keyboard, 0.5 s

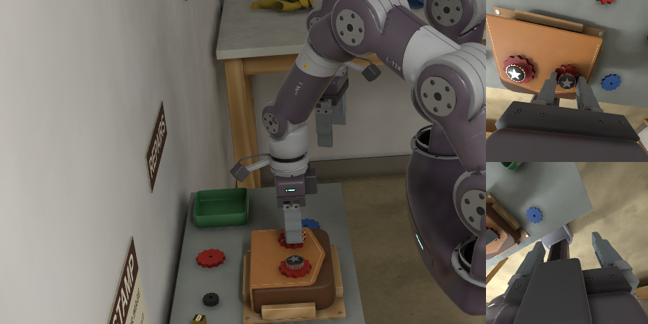R 118 684 1468, 0 100 1, 35 -1 94, 94. L 23 772 1246, 0 100 0, 3 0 100, 39. Base. Camera 857, -4 45 89, 100 9 0

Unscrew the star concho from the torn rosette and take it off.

L> e26
